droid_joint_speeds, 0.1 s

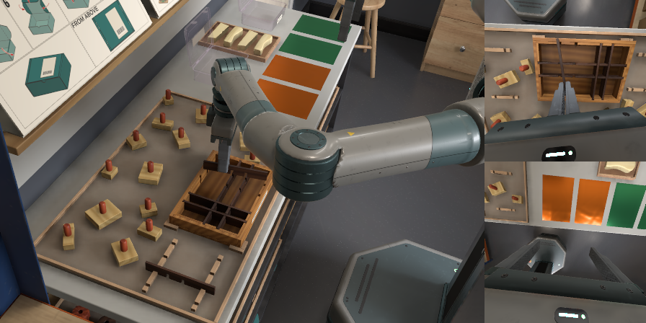R joints 106 45 -85 122 -72 98 -101, 482 -202 261, 0 0 -100, 0 -100 0, 128. L joints 91 49 -97 99 89 -84 -117, 619 309 78, 0 0 -100, -23 97 0, 4. Torso joints 640. Base. Camera 251 1202 953, 25 -70 -66, -91 -40 8

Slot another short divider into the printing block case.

[0.00, 0.00, 0.00, 0.00, 0.00, 0.00, 0.01, 0.00, -0.05, -0.04, 0.02, -0.02, -0.01, 0.04, -0.24, 1.00, 0.000, 0.000, 0.000, 0.00]
